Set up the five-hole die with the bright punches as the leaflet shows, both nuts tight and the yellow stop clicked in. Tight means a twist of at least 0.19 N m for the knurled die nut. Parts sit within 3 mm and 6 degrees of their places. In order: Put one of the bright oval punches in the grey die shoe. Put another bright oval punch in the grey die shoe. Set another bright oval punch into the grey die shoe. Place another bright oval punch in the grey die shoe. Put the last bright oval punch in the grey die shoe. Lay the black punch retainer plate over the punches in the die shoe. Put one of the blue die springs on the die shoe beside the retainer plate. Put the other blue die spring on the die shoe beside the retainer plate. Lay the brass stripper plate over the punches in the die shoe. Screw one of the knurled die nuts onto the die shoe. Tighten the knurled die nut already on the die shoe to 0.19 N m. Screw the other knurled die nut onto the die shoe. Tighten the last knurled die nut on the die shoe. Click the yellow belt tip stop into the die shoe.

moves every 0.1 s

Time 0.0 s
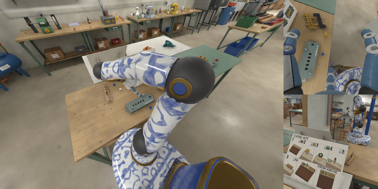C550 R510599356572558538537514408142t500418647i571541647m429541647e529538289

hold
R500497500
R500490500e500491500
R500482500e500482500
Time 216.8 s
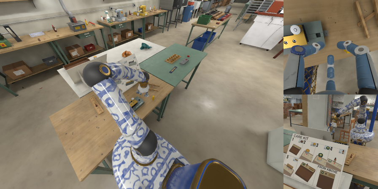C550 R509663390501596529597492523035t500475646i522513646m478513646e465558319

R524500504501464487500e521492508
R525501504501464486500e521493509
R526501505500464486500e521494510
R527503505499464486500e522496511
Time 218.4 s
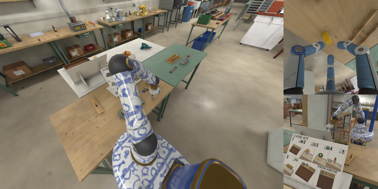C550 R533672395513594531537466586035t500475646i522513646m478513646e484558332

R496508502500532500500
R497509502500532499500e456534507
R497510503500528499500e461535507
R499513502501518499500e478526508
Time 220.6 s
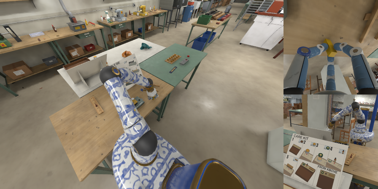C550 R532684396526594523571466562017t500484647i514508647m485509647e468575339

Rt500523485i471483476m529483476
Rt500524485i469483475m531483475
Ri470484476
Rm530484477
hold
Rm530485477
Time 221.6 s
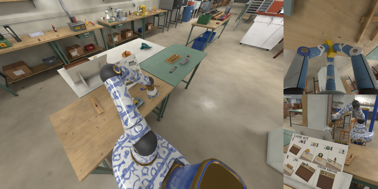C550 R531679396522595524565468568012t500486645i513506645m487507645e470571338

R482479496497471503500
R478483495496465502500e518472483
R476486496496463500500e514478485
R475490496496462498500i470485476e513482487
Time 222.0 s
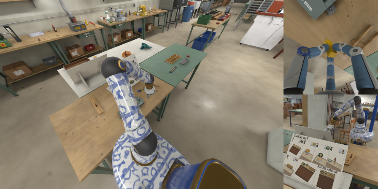C550 R521672394507596527524472593012t500486645i513506645m487507645e477560331

R477492496497462498500e514484488
R476493496498462498500e515486490
R475494496499462498500e514487491
R474496496500462499500e514489493
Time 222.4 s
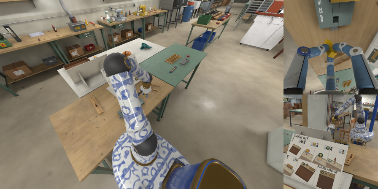C550 R511669393496597526471474592012t500486645i513506645m487507645e483553326

R473498495500462501500e514492496
R472500495500464503500
R473504496499468505500i469486476
R482512497499479505500
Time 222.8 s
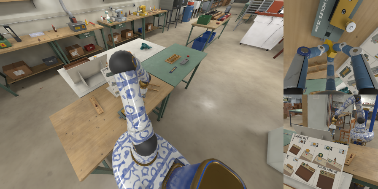C550 R499670391481596520432472568012t500487645i512507645m487507645e488551326

R493517499499491503500
R499513500500498502500
hold
hold
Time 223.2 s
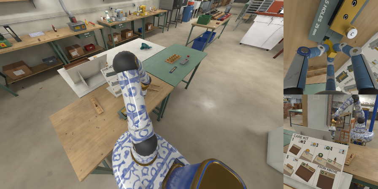C550 R499675390478596519430471565012t500487645i512507645m487507645e490554330

hold
R500506499500499500500
R500511498
R501511499t500521487m531486477
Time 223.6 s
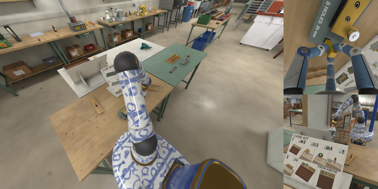C550 R498678390478596519430471565012t500487645i512507645m487507645e490555331

R501508499
R500507500
R500507500
hold
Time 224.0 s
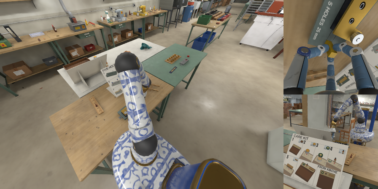C550 R499681390478596519430471565012t500487644i512507645m487507645e491556333

hold
hold
R500503499
R500505500
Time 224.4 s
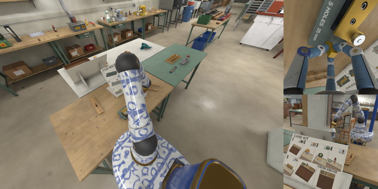C550 R499681390478596519430471565012t500487644i512507645m487507645e491557334

R500507500
R500508499
hold
Rt500520487i471482477m529482477
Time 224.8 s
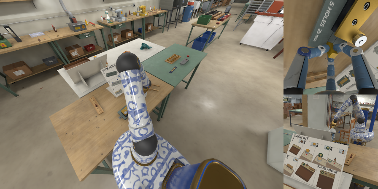C550 R499682390477595520430470565012t500488644i512508645m487508645e491557335

R499506500
hold
Rt500518489i470486477m530486477
R499501501
R499499501
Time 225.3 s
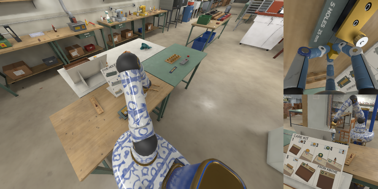C550 R499682390478596519430471565009t500490643i512505644m487506644e491557335

R498497501
R498495501i470487477
hold
R499496500i470488477m531488477
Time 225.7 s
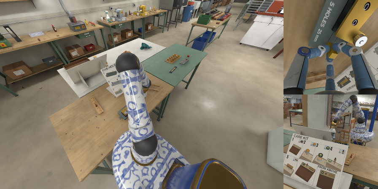C550 R499682390478596518430471565009t500489643i512505644m487505645e491557334

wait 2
Rt500510495i483494491m517493491
Rt500499500i499500500m500499500
Ri501500500m499500500
Rt500499499i501501499m499501499
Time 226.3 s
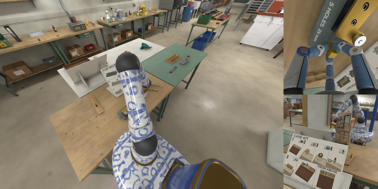C550 R499682390478596519430471565014t500486644i514505645m484505646e491557334

Rt500499499i501501499m500502499
Rt500499499i502502499m499502499
Rt500493501i506505501m496505500
Rt500490502i506506501m494507501
Rt500492503i505505502m495505502
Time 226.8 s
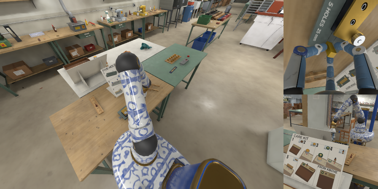C550 R499681390478596519430471565025t500480645i518509645m481510645e491557334

Rm498503501
R500501500i502502501
R500502500
R500503500
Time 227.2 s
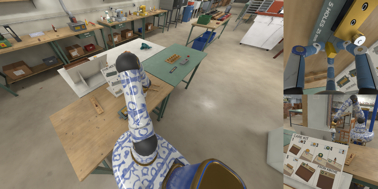C550 R499682390478596519430471565033t500476647i521512646m479512646e491557334

Rt500499500
hold
hold
R501488499
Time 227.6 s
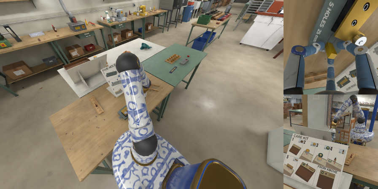C550 R499682390478596519430471565034t500475647i522512646m479513646e491557334

R503475498
R502463495502500497500e495480470
R500457493505501494500e492475459
R498450491507501490500
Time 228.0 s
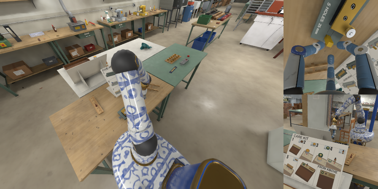C550 R499668388482596522429471564034t500475647i522512646m479513646e490549323

R498448490508502488500
R498457492507502490500
R498470495504502493500
R499485498502501495500
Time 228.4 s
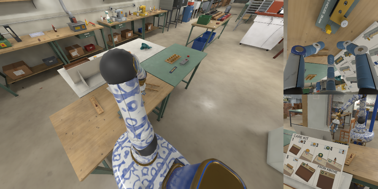C550 R499651385495595532427475563034t500475647i522512646m479513646e490540303

R499495500
hold
hold
hold
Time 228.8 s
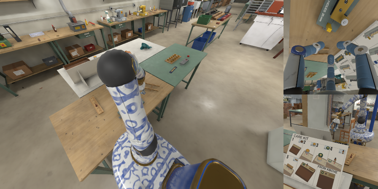C550 R499649385497594533427476563034t500475647i522512646m479513646e489540302

hold
hold
hold
hold
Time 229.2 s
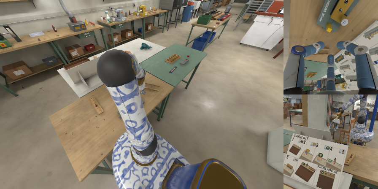C550 R499649385497594533427476563034t500475647i522512646m479513646e489540302

hold
hold
hold
hold
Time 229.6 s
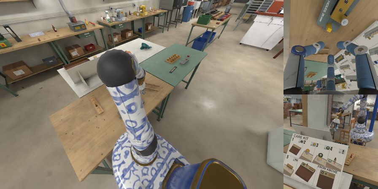C550 R499649385497594533427476563034t500475647i522512646m479513646e489540302

done
